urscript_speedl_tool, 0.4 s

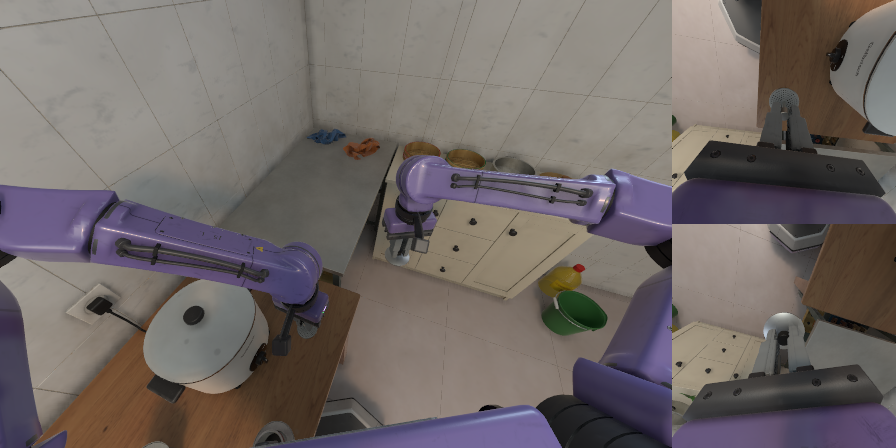R 151 458 332, 0 100 0, -99 0 -13, 16. L -66 527 190, 0 100 0, -92 0 39, 12. Base. Camera 1521, 0 74 67, 100 0 0

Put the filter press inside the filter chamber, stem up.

speedl(in_tool([-0.001, 0.000, 0.000, 0.00, 0.00, 0.00]), a=5) # right
rq_move(230) # right
speedl(in_tool([0.001, 0.002, 0.001, 0.00, 0.00, 0.00]), a=5) # left
rq_move(234) # left
set_base([-0.075, -0.002, 0.186])
